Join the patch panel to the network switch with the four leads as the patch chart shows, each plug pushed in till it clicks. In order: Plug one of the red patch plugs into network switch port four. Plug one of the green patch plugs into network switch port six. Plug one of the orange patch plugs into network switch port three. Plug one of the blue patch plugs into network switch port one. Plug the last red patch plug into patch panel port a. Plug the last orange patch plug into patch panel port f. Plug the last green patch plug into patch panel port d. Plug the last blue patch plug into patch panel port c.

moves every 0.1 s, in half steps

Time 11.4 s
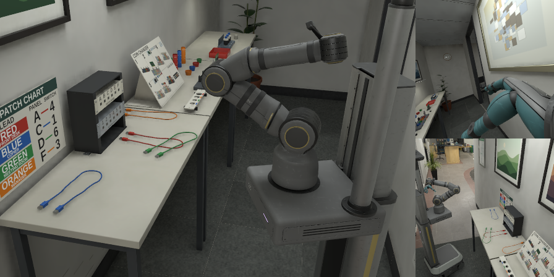C527 R582578553469544584585474545080t513490603i518589604m503590605e508596528

R497500500
R497504500
R497516500e500516500
R499532502e500532500
R499550502e500548500
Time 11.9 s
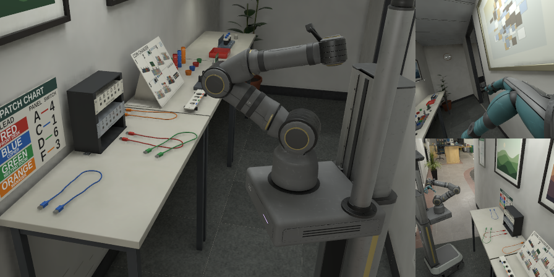C527 R582581553469544584585474545080t513490603i518589604m503590605e508598528

R499560502e499556502
R498560499e499556502
R498558499e500556500
R498554499e500556500
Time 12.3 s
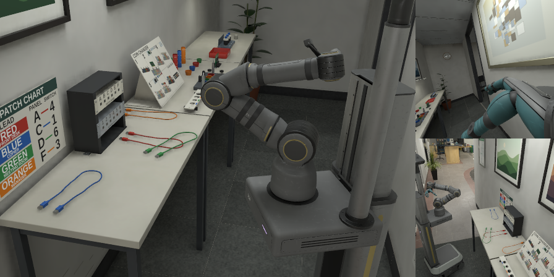C527 R582591553469544584585474545080t513490603i518589604m503590605e507607528

R499556502e500558500
R499556502e500558500
R499554502e500556500
R497544500e501552498
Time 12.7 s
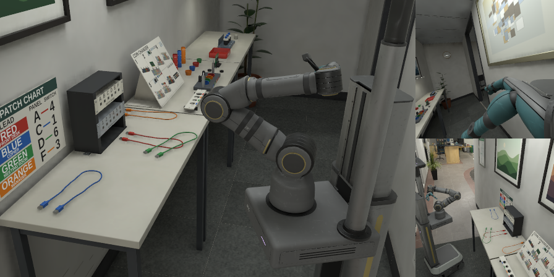C527 R582600553469544584585474545080t513490603i518589604m503590605e507617528

R497528500e501536498
hold
hold
hold
hold
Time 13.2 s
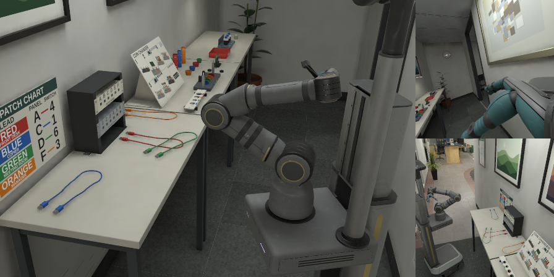C527 R582604553469544584585474545080t513490603i518589604m503590605e508621528

B502494497
B504485491
B508474484
B510464478
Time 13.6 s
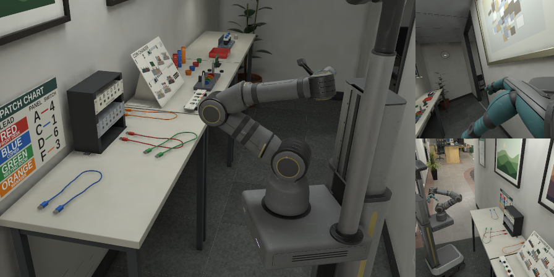C527 R580604559471544585587474543080t513490603i518589604m503590605e506621534

B513455472
B515447467
B517440463
B518435460
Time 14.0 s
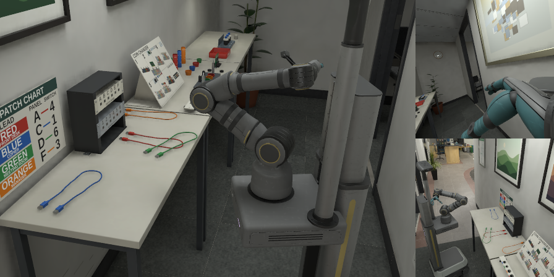C527 R575604579479544587590474534080t513490603i518589604m503590605e499621559

B518431457
B519429456
B519428456
B519429456
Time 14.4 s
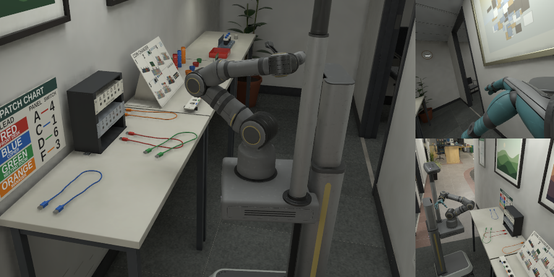C527 R572604605490544589594474523080t513490603i518589604m503590605e494621594

B518432458
B517437461
B516443465
B514450469
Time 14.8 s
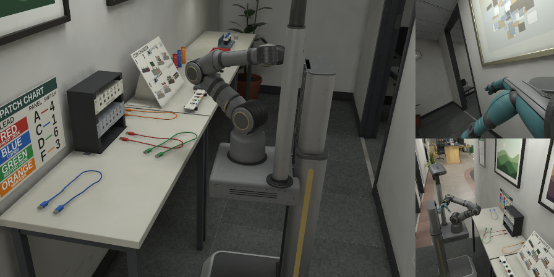C527 R571604629500544590596474513080t513490603i518589604m503590605e493621627

B512458474
R500500497 B509468480
B506478486
B503489493
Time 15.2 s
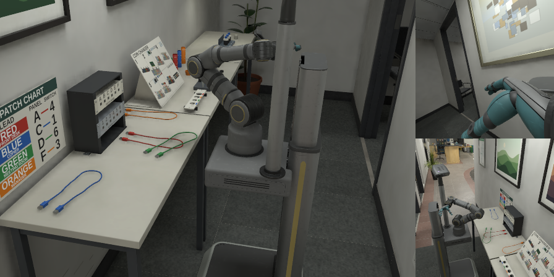C527 R572604640504544590596474508080t513490603i518589604m503590605e494621645

hold
hold
hold
hold
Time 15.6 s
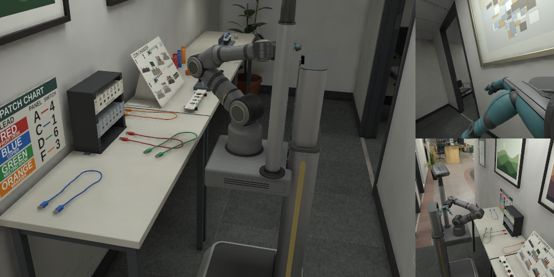C527 R572604640504544590596474508080t513490603i518589604m503590605e494621646

hold
Rm500498500
Ri498500500m500483498
Ri496500500m500460486
Ri496500500m501453466
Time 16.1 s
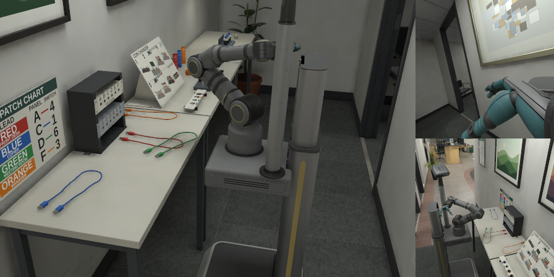C527 R572604640504544590596474508077t513490603i516589604m503570602e494621646

Ri497500500m502466461
Rm502486472
hold
Rm500500496
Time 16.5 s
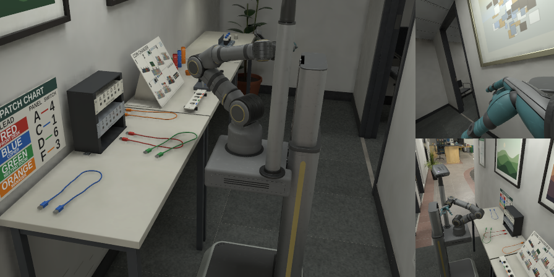C527 R572604640504544590596474508060t513490603i513589604m505537564e494621646

hold
R498498499
R498494493497504500500
R495486481497510500500
R490478467494520501500
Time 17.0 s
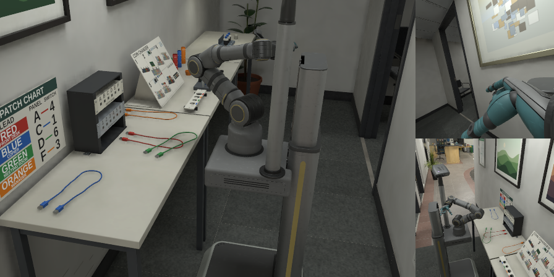C527 R572603639506545589596474507061t513489603i513589604m505537563e495621646

R484468452492528501500
R475462435489540504500e532498528
R462456419488552506500e541496532
R442452406489564507500e550496537
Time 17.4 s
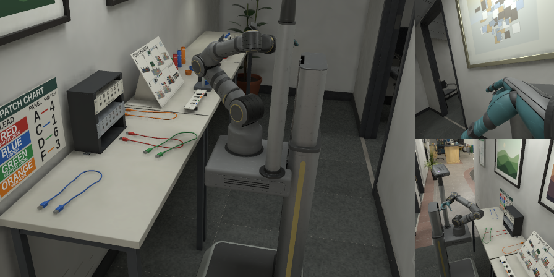C527 R569598629523550584596476488061t513489603i513589604m505537563e499621650

R418452397493578509500e554496538
R390454395497594513500e563496540
R353462402504612514500e573498540
R317474422513628513500e583498540
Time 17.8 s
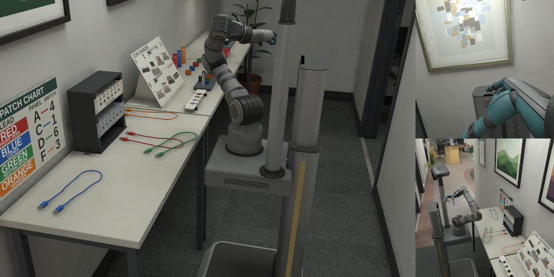C527 R554590610557554562580481443061t513489603i513589604m505537563e509620657

R281492454527646508500
R256518498538662504500
R250548545549674503500
R258576584562680503500e614470501
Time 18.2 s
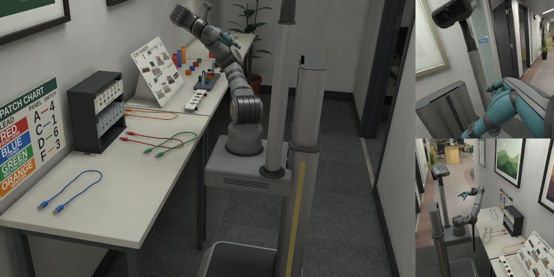C527 R517591604586550504505498400061t513489603i513589604m505537563e525620662

R277596594582678493500e606440472
R308602552592658474500
R342602484590630454500
R366604424579608445500
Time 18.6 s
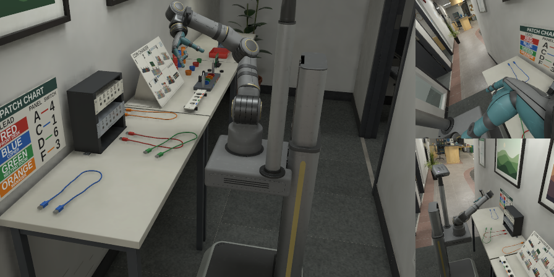C527 R483607612570553452429545446061t513489603i513589604m505537563e538608655

R381614403571600449500
R389628412568600457500
R398640435566602465500e475426370
R407646462563602476500e473440366
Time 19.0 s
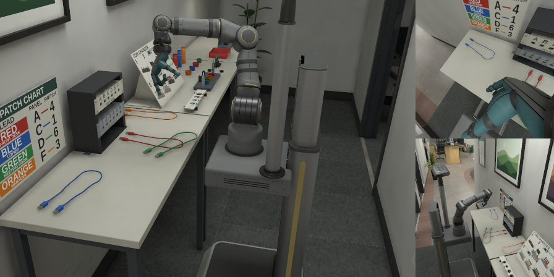C527 R464627597554557438434574512061t513489603i513589604m505537563e534592636

R415646491562602486500e473456364
R425640520562600496500e472468361
R434628545562596506500
R445614566560592514500e473494364
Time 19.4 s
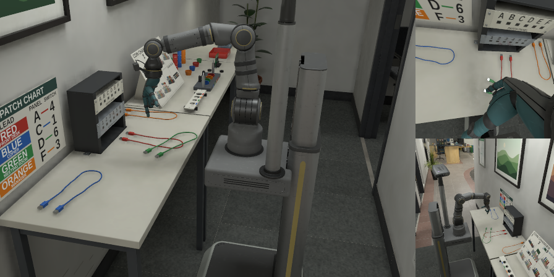C527 R450651598521577440463564568061t513489603i513589604m505537563e529586613

R454596584558586520500e473506366
R464576594556580526500e474516375
R472556600554572532500e476526382
R480536599550564537500e480534387
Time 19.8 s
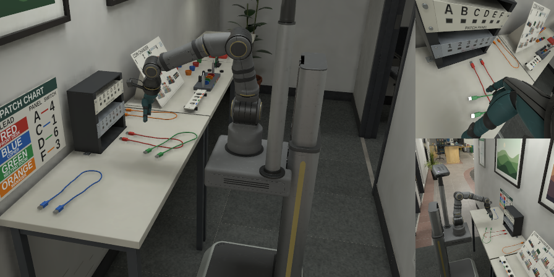C527 R442666614487593466496534594061t513489603i513589604m505537563e525588592

R487520597546556539500
R492504591541548538500
R495494583539540538500
R497486572534532537500
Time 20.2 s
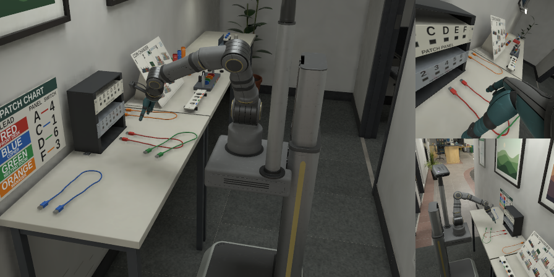C527 R439667630461592497520512597061t513489603i513589604m505537563e522594576

R498484557528524535500
R496484543524518531500
R493490528519512525500e494532459
R492494517515506520500
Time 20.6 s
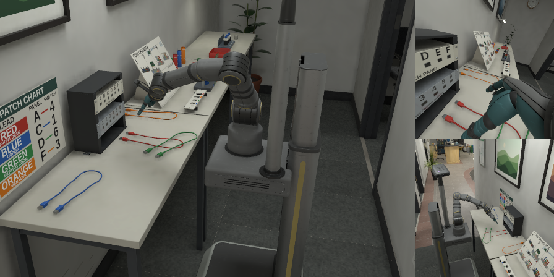C527 R438664639445582516530502595061t513489603i513589604m505537563e520601566

R491498508510502516500
hold
hold
R499502502502500501500
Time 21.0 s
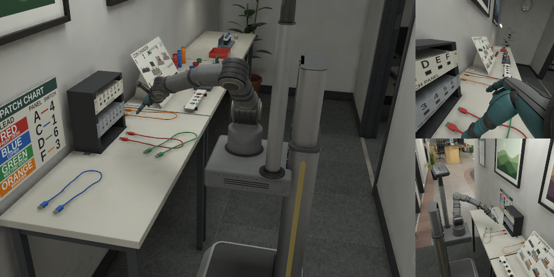C527 R437664640439577520531500595061t513489603i513589604m505537563e520604563

hold
hold
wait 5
R499498504
hold
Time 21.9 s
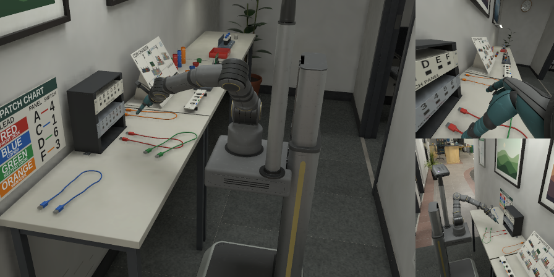C527 R437664640439577520531500595061t513489603i513589604m505537563e520604563

hold
R499500502
hold
R496510502t500504501i500496501
R485530506t500510501i500491501
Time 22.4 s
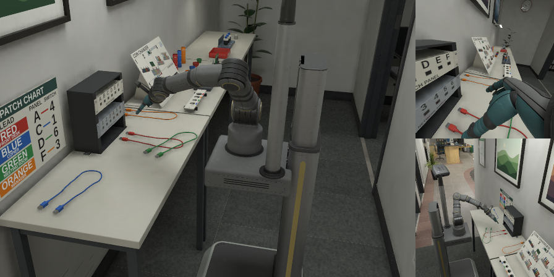C527 R437664640439577520531500595059t513490604i513588604m505537563e519604563

R471554508t500511501i500488501
R459578511t500513500i500487500
R453590511499500502500t500512500i500487500
R452598513t500512500i500487500
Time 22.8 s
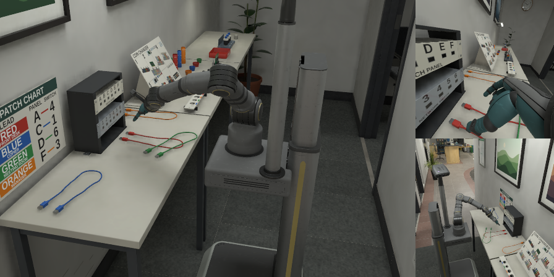C527 R431675642439577520531499595036t513505605i513572605m505537563e510610562

R454594512t500513500i500488500
R460582512t500511500i500495500
R470562509i500495500
R482536506t500499500i500496500
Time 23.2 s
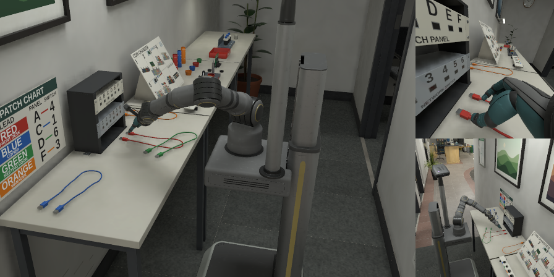C527 R424690643439576520531500595018t513518605i513562605m505537563e498619563

Rt500499500i500499500
R499502502t500502500i500498500
Rt500510498i500493498m500500498
Rt500501500i499500500m500499500
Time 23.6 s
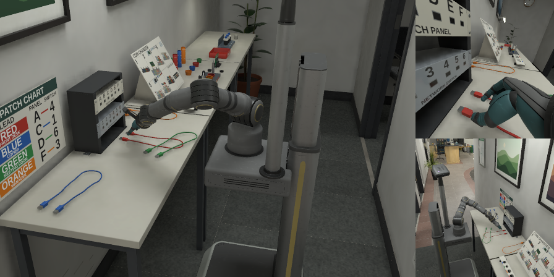C527 R423692643439576520531500595014t513520604i513558605m505537562e497621563

Rt500499500i500501500
Rt500497501i500503501m500500501
hold
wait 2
R485514506
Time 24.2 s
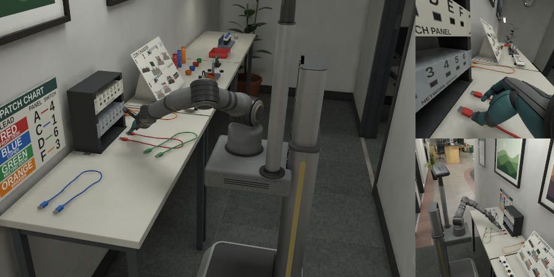C527 R423692643439576520531500595015t513520605i513559605m505536562e497620563

R472530513500502500500
R464544517
R468546515
R476540511
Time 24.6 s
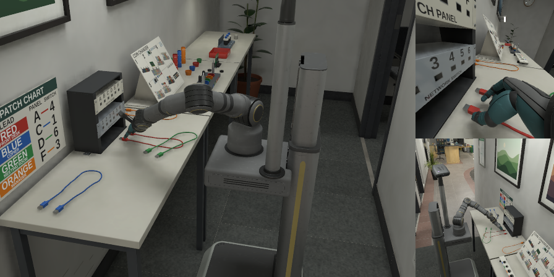C527 R418698645439576521532500595015t513520605i513559605m505536562e492626565

R482534506
R491522505
hold
hold
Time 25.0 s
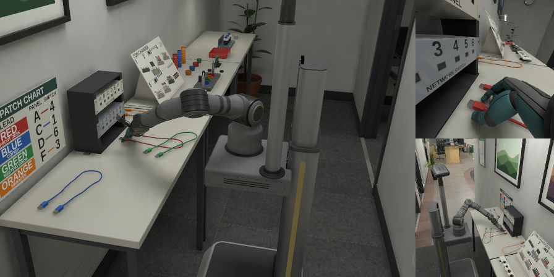C527 R416702646439576521532500595015t514520605i513559605m505536562e489629566

hold
hold
Rt498500500i499499500
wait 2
Rt499506500i500494500
R499504502
Rt499507500i500493500
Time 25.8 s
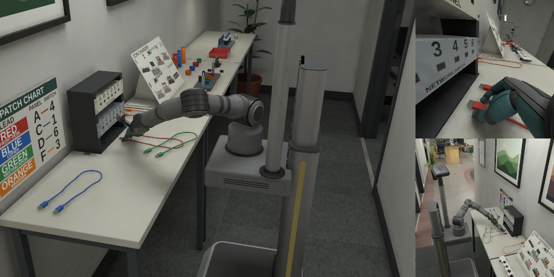C527 R416702646439576521532500595010t514523605i513556606m505536562e489629566

Rt499506499i500493499
Rt499506499i500492499
Rt499506499i500493499
Rt499500500i500498500
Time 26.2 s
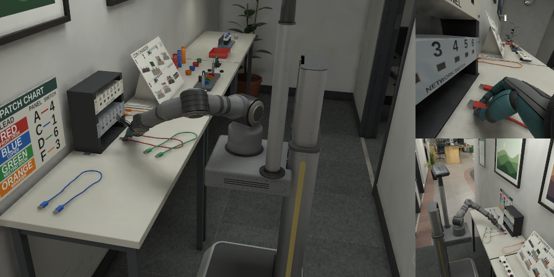C527 R416702646439576521532500595003t514528605i513551606m505537562e489630566

Rt500506498i501493497m500500499
Rt500512496i502487495m500500497
Rt501516494i503483493
R499502502i503485494m500500497
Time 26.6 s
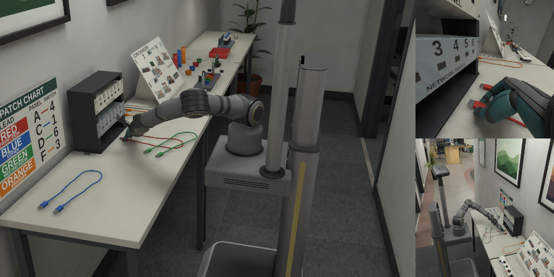C527 R415702646439576521532500595002t514529604i514550605m505537560e489630566

Ri502485494m500500497
hold
Rm500500497
hold
hold
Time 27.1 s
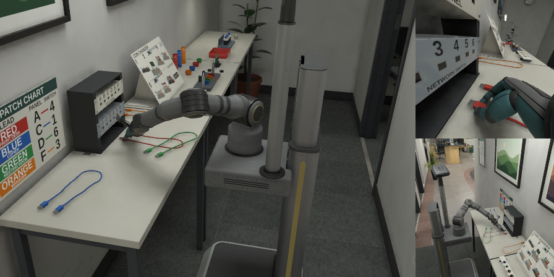C527 R415702646439576521532500595002t514529604i513550605m505537556e489630566

Rm500500498
hold
hold
Rm500501498
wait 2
R517494498t501518493i503482493
R533482493i503481492
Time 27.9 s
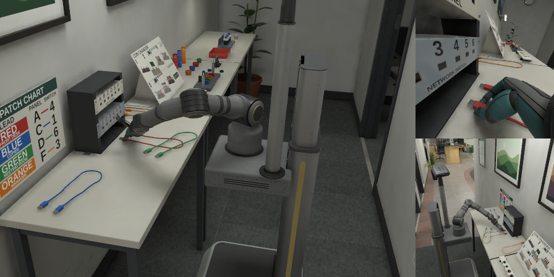C527 R416702646439576521532500595002t514529604i513550605m505538553e489629566

R556462488498498499500t501519493
R564444487498494499500t501513496i501487495
R552420498498492499500t503508498i493492497
R528404512500490500500t507509497i494490495
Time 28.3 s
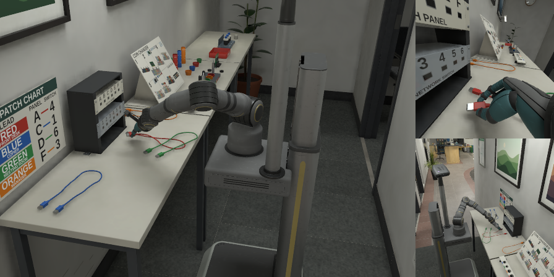C527 R425694644438577518529500596002t510529604i516550606m505538553e497620563

R490406525500492500500t508512496i499487495
R460422532501492498500t505509497i501492497
R440454531501492498500t501509497e476474550
R436480526500494500500e465492544
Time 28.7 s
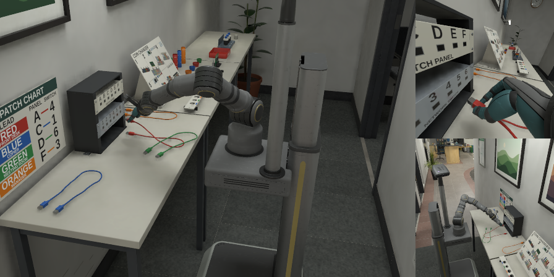C527 R421680648438577516525500597003t516528604i513550605m505538553e499611569

R454498517t499510497i501491497e471502530
R475502509500498500500t499508497i501492497e484506513
R493500502500498500500e495502503
R500500500
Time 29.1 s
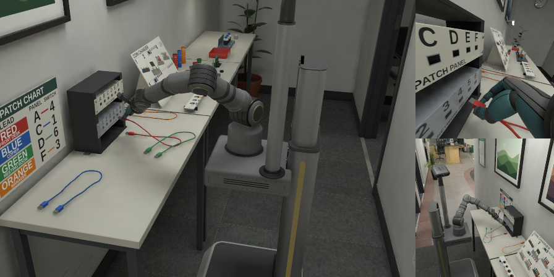C527 R415680650438577515523500597003t515528604i513550605m505538553e496612573

hold
hold
hold
hold
R489500504504498495500
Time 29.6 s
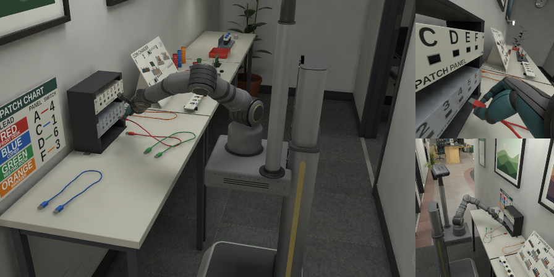C527 R415680650438577514522500597003t515528604i513550605m505538553e496612573

R481502505507496491500
R472502506509494489500
R475504506507494491500
R477502507
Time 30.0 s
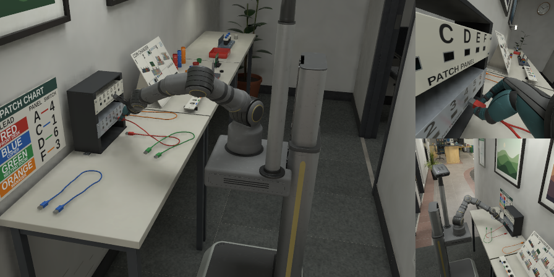C527 R412680651441579516520495598003t515528604i513550605m505538553e493614574

R481500505
R486500504
hold
R496500502t501510497i502489497
